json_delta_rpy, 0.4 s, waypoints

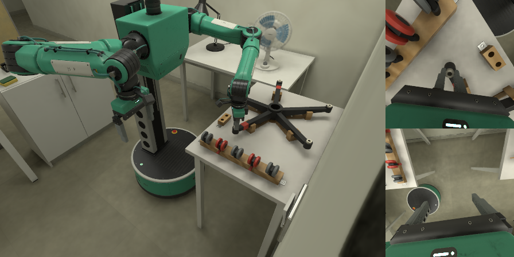R 422 -557 344, 0 0 -100, 0 -100 0, 110. L 577 -106 82, 1 0 -100, -51 86 0, 20. Base. Camera 884 -923 820, -43 62 -66, 84 54 -4

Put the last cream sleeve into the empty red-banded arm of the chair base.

{"right": {"position": {"x": 0.4, "y": -0.3, "z": -0.1}, "rotation": {"roll": 0.1, "pitch": 0.0, "yaw": 0.0}}, "left": {"position": {"x": -0.3, "y": -0.3, "z": -5.0}, "rotation": {"roll": 0.1, "pitch": 0.1, "yaw": 0.0}, "grip": 0.30}}
